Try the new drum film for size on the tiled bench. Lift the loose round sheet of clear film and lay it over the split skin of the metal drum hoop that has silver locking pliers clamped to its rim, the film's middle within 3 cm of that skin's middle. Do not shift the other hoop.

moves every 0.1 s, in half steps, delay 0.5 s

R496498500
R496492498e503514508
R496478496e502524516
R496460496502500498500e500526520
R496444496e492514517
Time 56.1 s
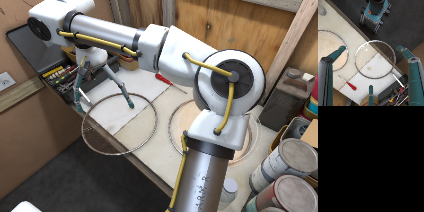C550 R452618354500600500411500546175t500404700i583548700m417548700e525559301

R494434495e487502513
R494438497e485492507
R498450500e487490505
R500454502e490486501
R498458502e490484501
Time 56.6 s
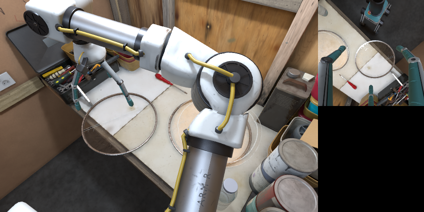C550 R452613354500600500411500546175t500404700i583548700m417548700e525562302

R496454500e488482501
R496458500500500500500e488486503
R498462502e489492505
R500472502e493496507
R498484502498500500500e491508507
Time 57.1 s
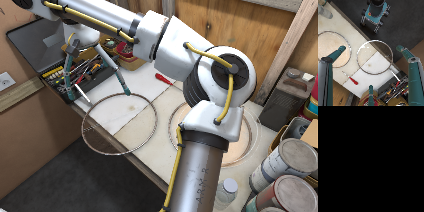C550 R452601354500600501411500546175t500404700i583548700m417548700e523560304

Re493516507
hold
hold
hold
hold
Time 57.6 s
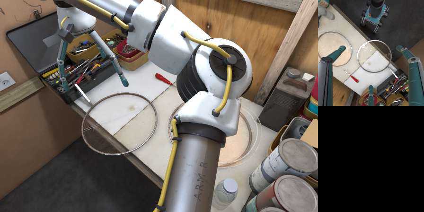C550 R452593354500600501411500546175t500404700i583548700m417548700e520557304

R498498498 B501500501
B508503506
B522509514
R495500506 B536514524
B546519531
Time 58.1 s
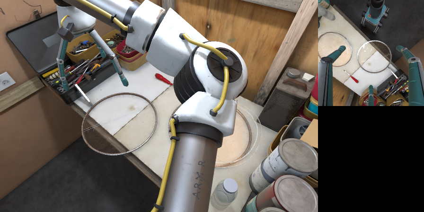C550 R452593354500600500411500546175t500404700i583548700m417548700e519559305

B549520533
B547519531
B539515526
B526510518
B511503508
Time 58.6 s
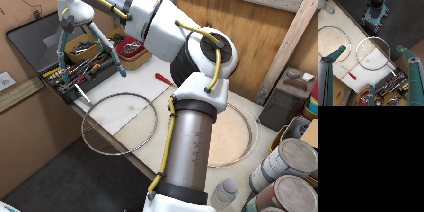C550 R449592363500600500410500543175t500404700i583548700m417548700e517559318

hold
hold
hold
hold
hold
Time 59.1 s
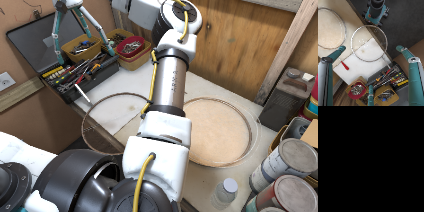C550 R435593389501600499406501533175t500404700i583548700m417548700e509558349

hold
hold
hold
hold
hold
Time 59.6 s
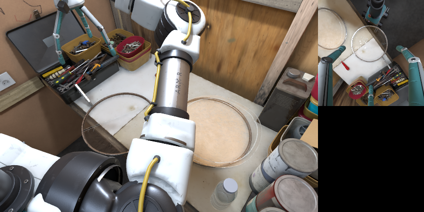C550 R437593388500600500406500533175t500404700i583548700m417548700e510559349

R512502497500510500500t500505500i495497500m505497500e523492492
R533506495500522500500t500511500i491495500m509495500e546474483
R565512492500542500500t500512500i490494500m510494500e582452464
R592516489500560500500t500511500i491495500m509495500e602432446
R616522486500578500500t500511500i490495500m510495500e618424427
R632524483500588500500t500511500i491495500m509495500e622448424
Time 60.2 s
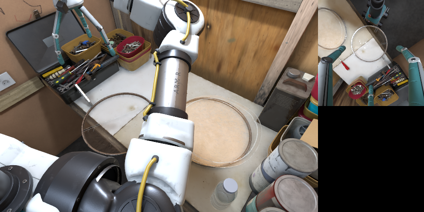C550 R436593388500600500406500533175t500404700i583548700m417548700e510559349

R643526482500592500500t500511500i491494500m509494500e622478426
R644528484500594500500t500511500i491494500m509494500e616500429
R642530484500594500500t500511500i490494500m510494500e608508428
R640528484500594500500t500511500i490495500m510495500e600512426
R640528484500594500500t500504500i495497500m505497500e594516423
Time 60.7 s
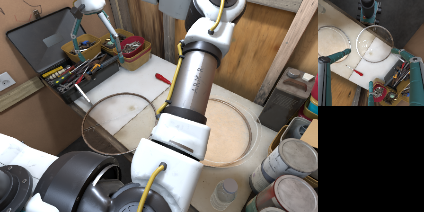C550 R454597386500600500427500568140t500424700i566539700m434539700e526547340

R640528486500594500500t500518498i478487498m522487498e586516420
R640528484500596498500t500502500i498499500m502499500
R638528484498594498500
R630526485498588498500
R616522488500578500500
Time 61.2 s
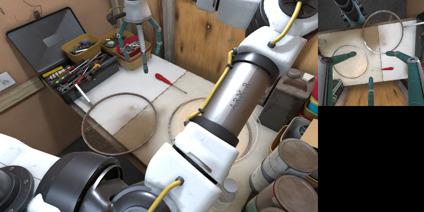C550 R486603382500600500489500599105t500442700i551530700m449530700e552545323

R589516491500560498500
R561510492500542498500e524508464
R531504495500524498500
R510500497
hold
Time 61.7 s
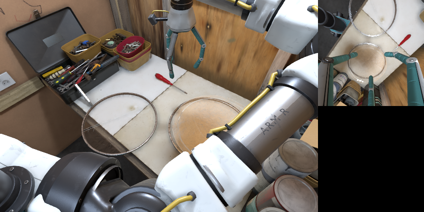C550 R514609379499600500551500586098t500445700i548528700m452528700e568549306

hold
hold
hold
hold
R494496497
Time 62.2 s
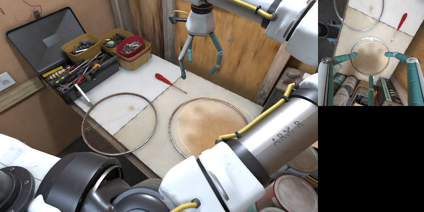C550 R528612378500600500576500565099t500445700i548528700m452528700e573551299

R494494497
hold
hold
R496498500
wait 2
R504504500
R528522503500500502500
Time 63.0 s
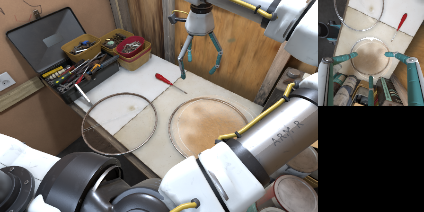C550 R528612378500600500576500566099t500445700i548528700m452528700e573551299

R565556509502502504500e527536473
R614598507503504506500e541554450
R657638496503504506500e551572429
R690670473504502504500e555586413
R705688444502500500500e552592401
R699692416500498496500e543584394
R679678397499496492500e532574399
R645648396499496492500e521556412
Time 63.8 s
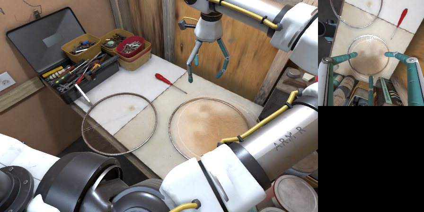C550 R538620379498600501576501565099t500445700i548528700m452528700e577556295

R599604414499496492500e513538435
R554556447499498494500
R519522476
hold
hold
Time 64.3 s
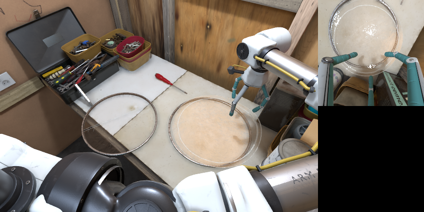C550 R580660366496600501576502565099t500445700i548528700m452528700e587574274

hold
R500520500t500502500i498499500m502499500
R502544500t500505500i496498500m504498500
R502560500
R500556500t500505500i496498500m504498500
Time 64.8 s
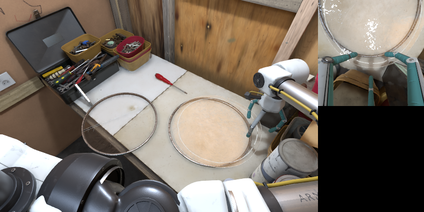C550 R594675355500600500575500566099t500445700i548528700m452528700e589579265

R498542498t500505500i496497500m504497500
R498526498t500505500i496497500m504497500
R498512500t500505500i496497500m504497500
Rt500505500i496498500m504498500
Rt500505500i496498500m504498500
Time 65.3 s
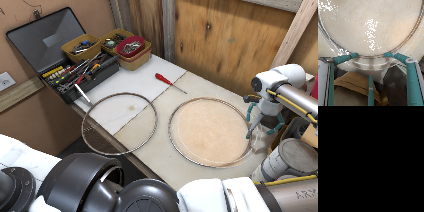C550 R595681355500600500575500566091t500449700i545526700m455526700e588580267

Rt500505500i495498500m505498500
Rt500505500i495497500m505497500
Rt500505500i495497500m505497500
Rt500506500i495497500m505497500
Rt500506500i495497500m505497500
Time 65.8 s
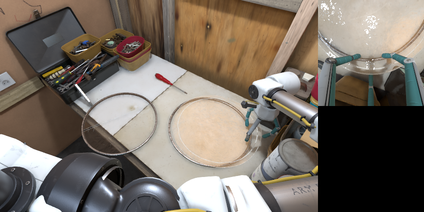C550 R595688355500600500575500566077t500457700i540523700m461522700e588582269

Rt500506500i495497500m505497500
Rt500506500i495497500m505497500
R498498498t500506500i495497500m505497500
Rt500506500i495497500m505497500
Rt500506500i495497500m505497500
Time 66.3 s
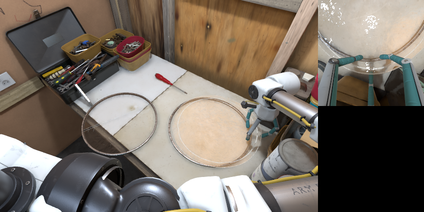C550 R595688355500600500575500566060t500465700i532519700m468519700e588582269

Rt500506500i495497500m505497500
Rt500506500i495497500m505497500
Rt500506500i495497500m505497500
Rt500506500i495497500m505497500
Rt500506500i495497500m505497500
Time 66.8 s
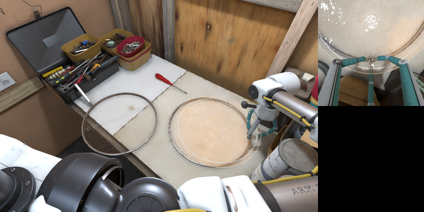C550 R595688355500600500575500566042t500475700i525514700m476514700e588582269

Rt500506500i495497500m505497500
Rt500506500i495497500m506497500
Rt500506499i494497499m506497499
Rt500506499i494497499m506496499
Rt500506499i494497499m506496499
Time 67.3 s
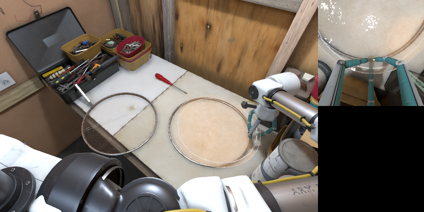C550 R595688355500600500575500566024t500485700i517510700m483510700e588582268

hold
Rt500506500i495498500m506496499
Rt500501500i495498500m502498499
Rt500501499i494497499
Ri493497499
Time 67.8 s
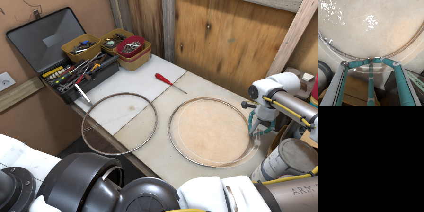C550 R595688355500600500575500566008t500494700i510505700m489507700e588582268

Ri493497499
Ri497499499
Rt500507497i490495495m512494495
Rt500514495i482491492m520490492
Rt500518492i476488488m525486488
R498500498i477488489
hold
R498500498i479488490
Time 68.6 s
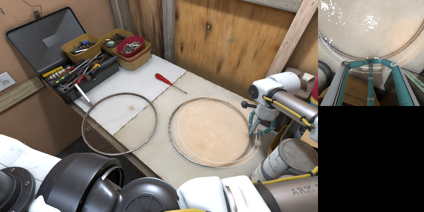C550 R595688355500600500575500566005t500494700i507503701m488506701e588582268

R494486499
R490470501
R483450504500498498500m521487490
R477436506e500482498
R471424507e500478500
R467418509e498472496
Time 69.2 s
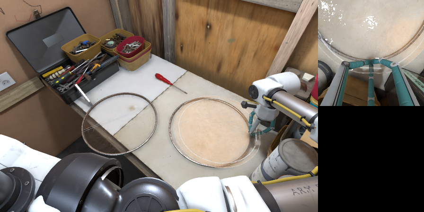C550 R594688355500600500575500566000t500496699i505502699m492506699e588582268

R461410510t500516494
R455402512500500502500
R450398513501500506500
R448394517503500510500
R444390516503500512500
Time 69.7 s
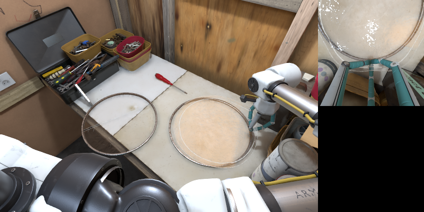C550 R591678356500600500575500567000t500496698i505502699m493505699e588579267

R438386516503500512500e495468512
R434386517503500512500e492460517
R430386521503498510500
R426388521503496510500
R426390521503492510500
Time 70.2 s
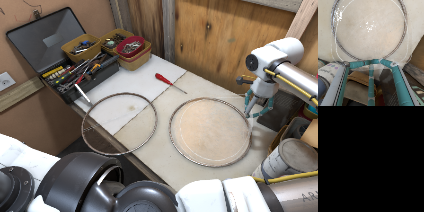C550 R582657359498600502575501567000t500497699i505502699m493506699e588574267

R424390520501490510500
R425390523501490510500
R427388523503490512500e480454536
R430388521503488512500e478452534
R424396520503484514500e476454538
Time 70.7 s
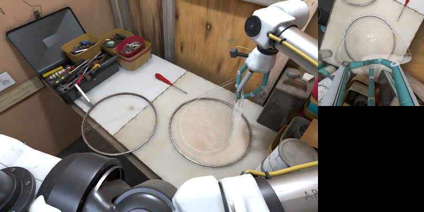C550 R567633364489599504574505567000t500497699i505502699m493506699e586566270

R413410523503478514500
R400438518501470514500
R391460507501464514500
R386478493499460514500
R387486483499458514500e484494535
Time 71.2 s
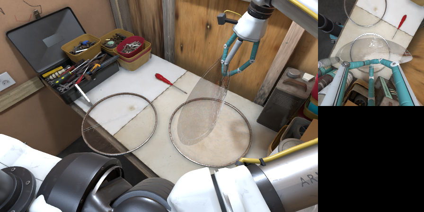C550 R551609369481598505568510573000t500497699i505502699m493506699e583556278

R390490479499456514500e482492534
R390490477499456512500e480492538
R386492474499456512500e477494544
R382494474497456510500e473494550
R376496475497456510500e466492555
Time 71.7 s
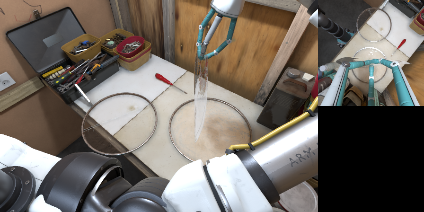C550 R529595372470595500548515586000t500497699i505503699m493506699e577549288

R370498477495458508500e455488566
R365500478495460506500
R365502478495462506500
R365504478497462506500
R367504481497462506500e430494573
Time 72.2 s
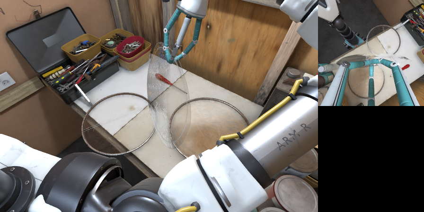C550 R507594368464593489519519596000t500497698i505503699m493506699e572546298

R365504480495464506500e420492574
R365508478495466506500e414496574
R365510478496468504500e410502571
R365512478496468504500e405504567
R367512479495470506500e399504562
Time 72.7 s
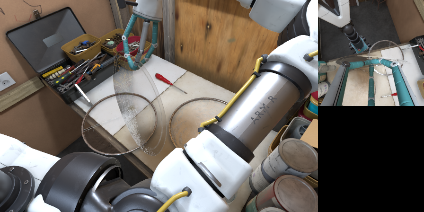C550 R476594362466590474484522596000t500497698i505502699m493506699e560544314

R371516479495472506500e400512558
R389514481498478504500e411514547
R413512485498484504500e430514535
R447506491500490502500
R475502493
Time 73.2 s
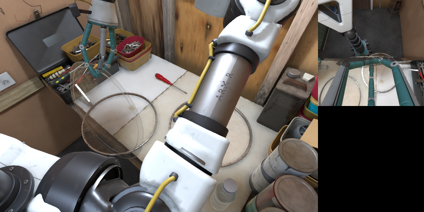C550 R447596357473588462459524588000t500497698i505502700m494506699e539542331

hold
hold
hold
hold
hold
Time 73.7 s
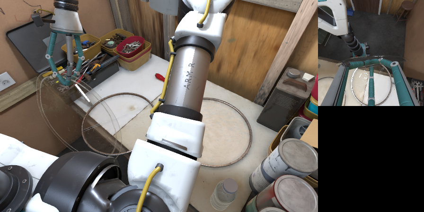C550 R425599354477587456444525579000t500497698i506502699m494506699e521544341

hold
hold
hold
hold
hold
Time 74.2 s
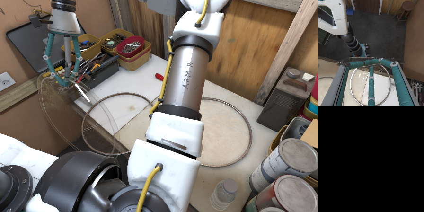C550 R424599354477587456444525579000t500497698i505502700m494506699e520544341

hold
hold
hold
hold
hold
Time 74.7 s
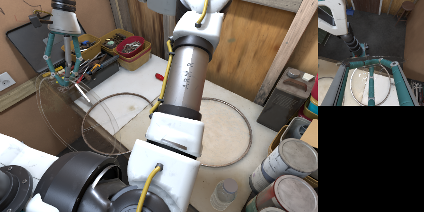C550 R424599354477587456444525579000t500497698i505502700m494506699e520544341

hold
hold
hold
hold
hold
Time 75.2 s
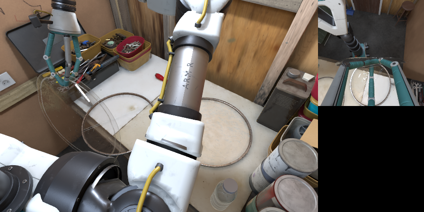C550 R424599354477587456444525579000t500497698i505502700m494506699e520544341

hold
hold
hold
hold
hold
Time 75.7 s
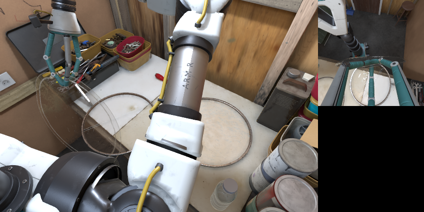C550 R424599354477587456444525579000t500497698i505502700m494506699e520544341

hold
R498502502498508500500
R501508506498514502500
R513530527502514500500
R527554553506510499500
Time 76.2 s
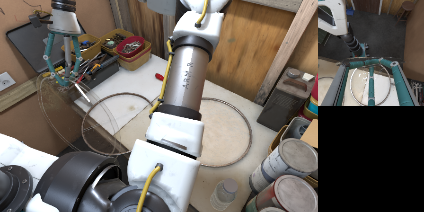C550 R424599354477587456444525579000t500497698i505502700m494506699e520544341

R537572574509504495500e511536511
R544576587511502493500e505534513
R547572593515500493500e501530512
R548568597517500492500
R548568597519500492500
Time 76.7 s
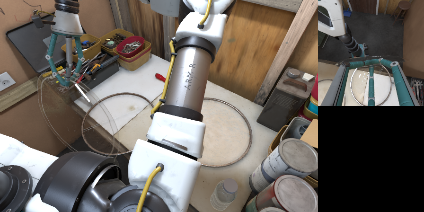C550 R424600355474586457448525581000t500497698i505502700m494506699e523545341

R548572597519500490500
R547576593519500490500e490532515
R544582587519500490500e491532513
R540590580521502490500
R537600572521502490500
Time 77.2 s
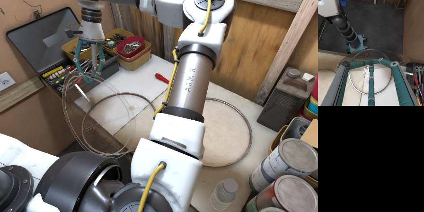C550 R435617375477591465451520585000t500497699i505502699m494506699e524552343

R530608559521500490500
R522618544521500488500e499548510
R517624534519500488500e495546510
R513626529519500490500e491548511
R515622530515500491500e489556511
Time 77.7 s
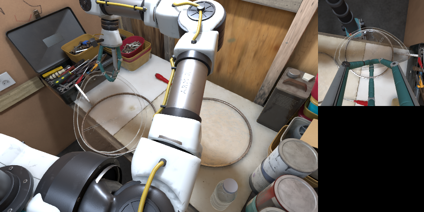C550 R447635396483596477452512587000t500497699i505502699m494506699e522560346

R517612534513500491500e485560511
R519598534511502491500e481556510
R517586532509502493500e477550510
R513566527507500493500
R510548523507500495500
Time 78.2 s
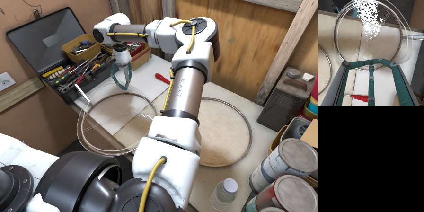C550 R453659407491599490453504588000t500497699i505502699m494505699e522570349

R505528513
R501512506
hold
hold
hold
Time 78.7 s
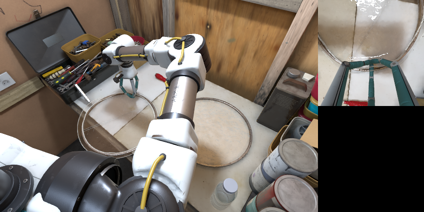C550 R458684416497600498454500589000t500497699i506502700m494506699e517581351

hold
hold
R500500500
hold
hold
hold
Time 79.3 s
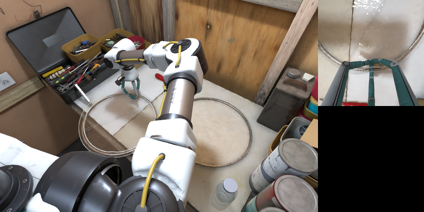C550 R459687417499600500454499589000t500497699i506502700m493506699e516584351

R498498498
hold
Rt500515494i479489490m519487491
Rt500496500i496499497m503496498
Rt500465504i529518503m471515503
Rt500442503i552531501m449527501
Rt500450500i553532499m451527499
R498498500t500469497i528517497m473515497
hold
Rt500495499
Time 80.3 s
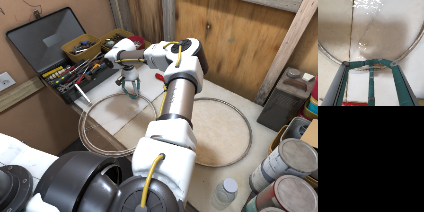C550 R459688418499600500454499589000t500496699i506502699m493506699e516584351

hold
hold
R498498500
R500498502
R502496504
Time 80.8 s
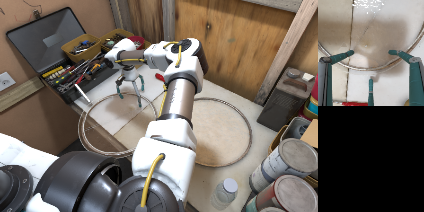C550 R459688418499600500454499589126t500431700i560535700m440534699e516584351

R505492511
R508484519
R512474525
R513460529
R515438532
R515418530e492464501
R512396523e494450499
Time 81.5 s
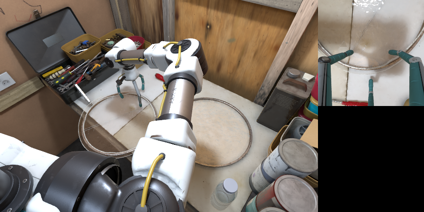C550 R459687419499600500454499589127t500430700i560535700m440534699e516584351

R508382519e494440495
R505378513
R503384508
R502404504
R500426500
